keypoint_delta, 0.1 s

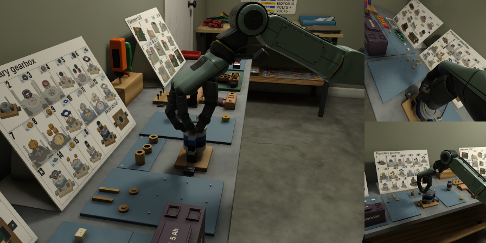R 27 332 699, 0 100 0, -97 0 -24, 3, tips 24 45 147, 29 59 147, 7 76 150, -13 48 73. Camera 437, 0 42 91, 100 0 0

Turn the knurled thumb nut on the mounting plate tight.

R498500506496500496504500504t499528487i498490495m500478490r500501497
